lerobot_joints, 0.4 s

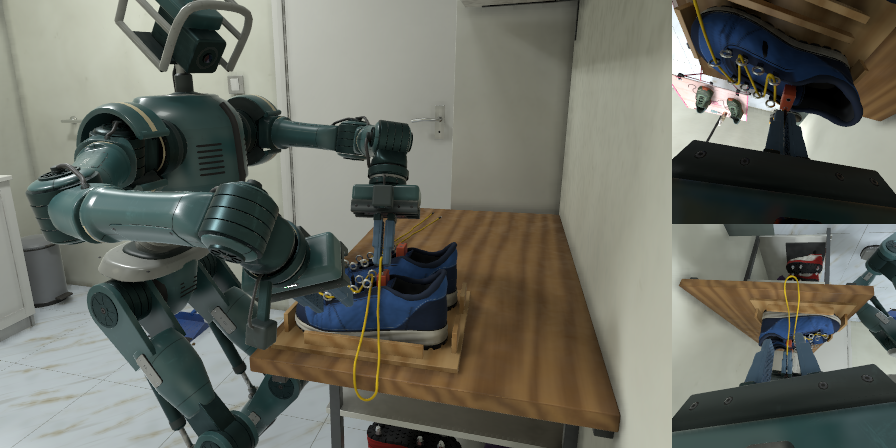R joints 80 58 -72 52 -52 93 69, 543 -388 171, 10 74 -67, -94 -14 -30, 30. L joints 86 -5 -80 56 -89 70 158, 536 -167 152, 8 -47 -88, 99 15 1, 4. Torso joints 304. Base. Camera 795 -931 435, -39 88 -27, 92 40 -3
{"right_j1.pos": 79.6, "right_j2.pos": 58.0, "right_j3.pos": -71.6, "right_j4.pos": 51.6, "right_j5.pos": -52.0, "right_j6.pos": 92.7, "right_j7.pos": 69.5, "right_grip.pos": 27, "left_j1.pos": 86.2, "left_j2.pos": -5.4, "left_j3.pos": -79.5, "left_j4.pos": 56.1, "left_j5.pos": -89.4, "left_j6.pos": 70.1, "left_j7.pos": 158.0, "left_grip.pos": 3, "t1.pos": 303.9, "forward.pos": 0.0, "left.pos": 0.0, "turn_left.pos": 0.0}

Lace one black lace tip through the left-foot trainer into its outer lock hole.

{"right_j1.pos": 79.6, "right_j2.pos": 57.9, "right_j3.pos": -71.7, "right_j4.pos": 51.3, "right_j5.pos": -52.0, "right_j6.pos": 92.8, "right_j7.pos": 69.4, "right_grip.pos": 27, "left_j1.pos": 85.4, "left_j2.pos": -5.7, "left_j3.pos": -80.0, "left_j4.pos": 55.6, "left_j5.pos": -89.6, "left_j6.pos": 69.8, "left_j7.pos": 157.7, "left_grip.pos": 0, "t1.pos": 303.6, "forward.pos": 0.0, "left.pos": 0.1, "turn_left.pos": 0.0}
